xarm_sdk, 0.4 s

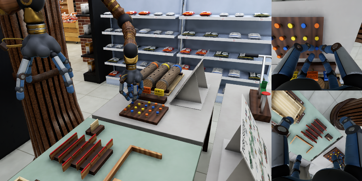R 474 -423 339, 0 0 -100, 0 100 0, 195, tips 0 -110 179, 109 0 179, 0 109 179, -109 0 179. L 528 83 71, 0 0 -100, -68 -73 0, 28, tips 0 24 179, 24 0 178, 0 -24 179, -24 0 179. Base. Camera 1101 -882 621, -45 79 -41, 87 48 -2
right.set_servo_cartesian([473.8, -422.8, 338.9, 180.0, -0.1, 180.0])
right.set_gripper_position(850)
right.move_thumb(0.0, -109.6, 178.9)
right.move_index(109.4, 0.0, 179.0)
right.move_middle(0.0, 109.4, 179.0)
right.move_ring(-109.4, 0.0, 179.0)
left.set_servo_cartesian([528.2, 82.6, 71.1, -179.9, 0.0, -43.2])
left.set_gripper_position(123)
left.move_thumb(0.0, 24.1, 178.9)
left.move_index(24.2, 0.1, 178.4)
left.move_middle(0.1, -23.8, 178.9)
left.move_ring(-24.2, -0.1, 178.8)
base.move(0.0, 0.0, 0.0)

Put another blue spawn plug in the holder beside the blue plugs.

left.set_servo_cartesian([528.9, 83.5, 68.7, -180.0, -0.1, -43.2])
left.set_gripper_position(122)
left.move_index(23.9, 0.2, 178.7)
left.move_middle(0.3, -23.7, 178.6)
left.move_ring(-23.6, 0.0, 178.3)
base.move(-0.1, 0.0, 0.0)
